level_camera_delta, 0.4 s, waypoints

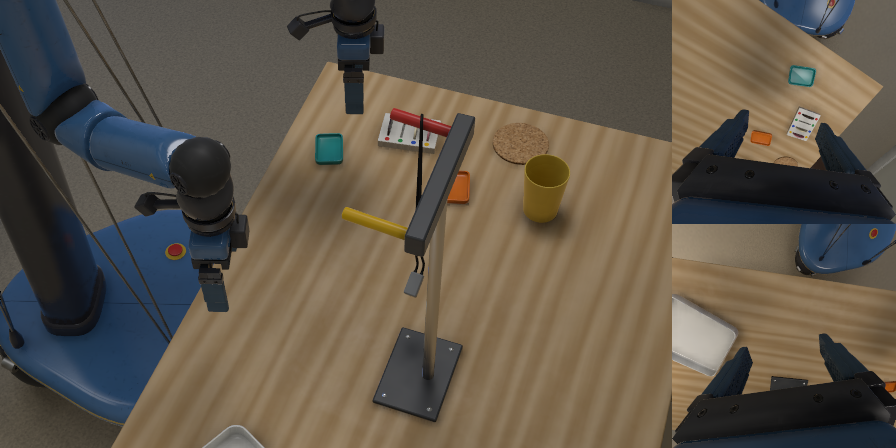R -200 1180 867, 0 100 0, 5 0 100, 94. L -7 1179 1243, 0 100 0, 5 0 100, 94. Base. Camera 1382, -3 78 63, 100 3 0

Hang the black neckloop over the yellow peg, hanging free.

R501501500500500500500 L501501500500500500500 B455512501
